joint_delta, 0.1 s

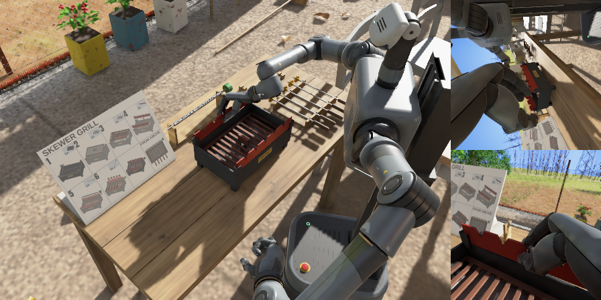R joints 35 59 -38 124 -157 67 -81, 563 -85 148, 38 43 -82, 89 -41 19, 0, tips 18 40 122, 24 56 125, 6 53 125, -13 50 120. L joints 22 125 -75 83 8 100 -21, 360 523 260, 67 -48 -57, 56 83 -4, 34, tips 17 -22 123, 26 -72 125, 6 -72 125, -13 -40 66. Torso joints 611. Base. Camera 323 1004 1165, 14 -66 -73, -98 -20 -1

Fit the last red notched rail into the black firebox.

R492502500503495491507500t504530485i498479491m500490495r500496498 L500501499500501501498501t500501500i500500500m500500499r500500500 B500500500
